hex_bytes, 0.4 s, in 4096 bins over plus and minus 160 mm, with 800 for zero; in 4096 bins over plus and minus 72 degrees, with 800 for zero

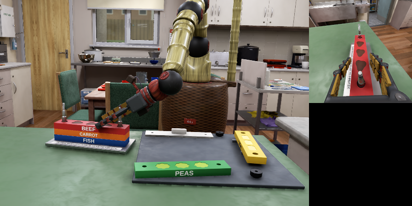R -171 271 969, -82 55 16, 20 1 98, 66. Base. Camera 363, 1 20 98, 100 -3 0

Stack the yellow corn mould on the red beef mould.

AAC8255628487FB7D8783800800800
